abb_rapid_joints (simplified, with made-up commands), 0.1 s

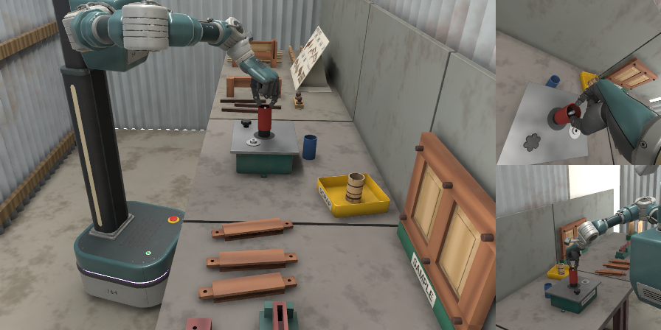R joints 102 34 -106 114 57 -76 92, 544 -35 195, 2 0 -100, 100 -9 2, 12, tips 14 29 124, 16 66 125, 6 45 64, -10 43 56, -22 41 51. Torso joints 571. Base. Camera 827 -1179 634, -24 84 -48, 96 29 1
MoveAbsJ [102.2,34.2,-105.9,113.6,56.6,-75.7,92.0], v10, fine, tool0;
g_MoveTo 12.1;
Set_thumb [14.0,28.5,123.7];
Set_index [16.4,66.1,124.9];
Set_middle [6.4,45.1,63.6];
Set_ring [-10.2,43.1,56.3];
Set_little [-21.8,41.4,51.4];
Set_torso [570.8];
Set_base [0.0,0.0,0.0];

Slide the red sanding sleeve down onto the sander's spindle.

MoveAbsJ [101.7,33.7,-107.9,113.3,55.7,-74.3,93.0], v100, fine, tool0;
g_MoveTo 0.0;
Set_thumb [18.0,54.5,114.7];
Set_index [19.4,41.1,115.9];
Set_middle [6.4,45.2,63.3];
Set_ring [-10.3,43.3,55.9];
Set_little [-21.1,40.6,52.2];
Set_torso [569.3];
